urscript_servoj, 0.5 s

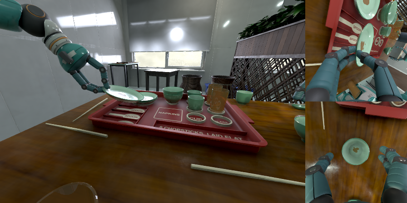R joints 76 107 -63 106 116 -68 21, 434 -414 858, 2 26 -97, 100 -10 0, 113, tips 0 -66 145, 12 64 147, -12 64 147. L joints 93 74 -70 91 -56 57 -58, 564 159 868, 5 -64 -76, 7 -76 65, 0, tips 0 7 145, 12 -6 145, -12 -6 146. Torso joints 391. Base. Head 0 21. Camera 189 0 956, 94 0 -35, 0 -100 0
servoj([1.3320, 1.8760, -1.0984, 1.8532, 2.0329, -1.1824, 0.3599]) # right
rq_move(27) # right
set_thumb([0.000, -0.066, 0.145]) # right
set_index([0.012, 0.064, 0.147]) # right
set_middle([-0.012, 0.064, 0.147]) # right
servoj([1.6264, 1.2894, -1.2242, 1.5963, -0.9713, 0.9900, -1.0129]) # left
rq_move(255) # left
set_thumb([0.000, 0.007, 0.145]) # left
set_index([0.012, -0.006, 0.145]) # left
set_middle([-0.012, -0.006, 0.146]) # left
set_torso([0.391])
set_base([0.000, 0.000, 0.0000])
set_head([-0.0015, 0.3592])

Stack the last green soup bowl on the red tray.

servoj([1.3137, 1.8719, -1.1106, 1.8566, 2.0230, -1.1524, 0.3456]) # right
rq_move(28) # right
set_index([0.012, 0.064, 0.146]) # right
set_middle([-0.012, 0.065, 0.147]) # right
servoj([1.7683, 0.9918, -1.3063, 1.1815, -1.0460, 0.9204, -0.8332]) # left
set_thumb([0.000, -0.023, 0.124]) # left
set_index([0.012, 0.017, 0.132]) # left
set_middle([-0.012, 0.018, 0.131]) # left
set_head([-0.0026, 0.3592])
